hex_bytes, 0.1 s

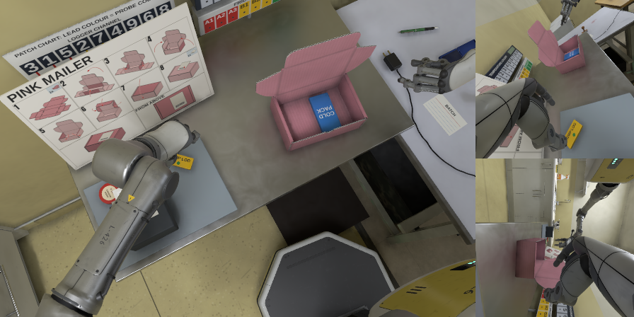R 418 829 456, -72 52 46, -63 -20 -75, 31, tips 13 18 134, 17 84 135, 7 47 80, -11 43 72. L -130 845 258, -6 100 6, -66 0 -75, 45, tips 12 -9 134, 16 -93 136, 7 -47 80, -11 -44 71. Base. Camera 975, 0 96 28, 100 0 0

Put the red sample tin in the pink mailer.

800800800800800800B1E8008008008008008008008008008008008007649048117FF7EF7A0911800800800800800800800800800800800800800800800
